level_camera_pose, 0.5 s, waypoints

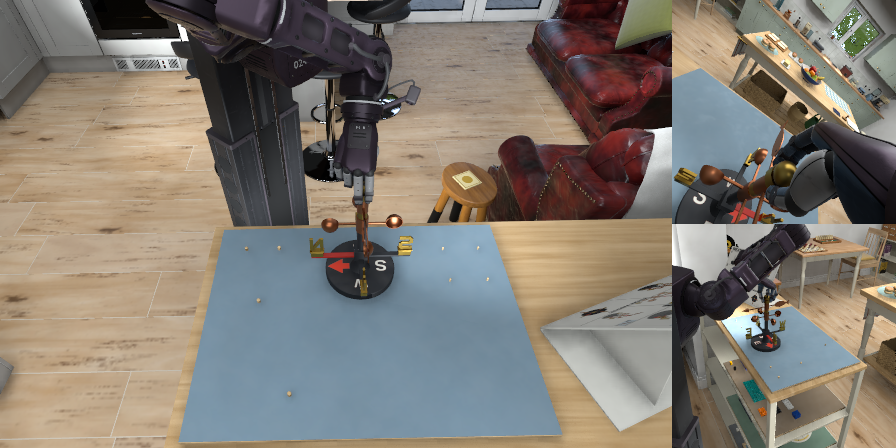R 41 485 507, 1 100 0, -14 0 -99, 19, tips 12 23 104, 20 53 105, 6 54 105, -9 35 47, -18 35 43. Base. Camera 721, -1 74 67, 100 1 0
R510621377501600500486500401019t500500500i500500500m500500500r500500500l500500500 B500500500

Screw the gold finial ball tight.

R510621377500600499455500411004t503515496i498492497m499488495
